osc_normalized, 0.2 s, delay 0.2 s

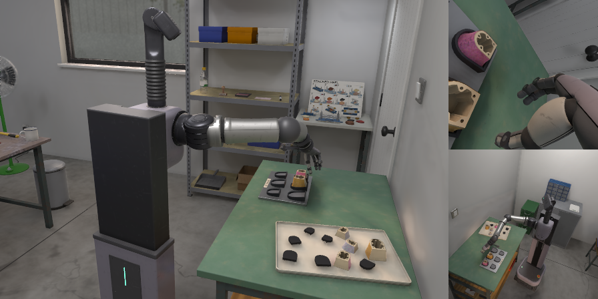R 546 -455 923, -10 -30 -95, 97 -26 -2, 53, tips 13 6 105, 20 72 105, 5 72 106, -9 34 55. Base. Camera -926 -713 1505, 86 40 -33, 43 -90 2

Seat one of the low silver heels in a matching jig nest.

[-0.286, -0.193, 0.003, 0.057, -0.022, -0.304, -0.32, 0.000, 0.000, 0.000, 0.000, 0.000, 0.000, 0.000, 0.000, 0.000, 0.000, 0.000, 0.000, 0.000, 0.000, 0.000]
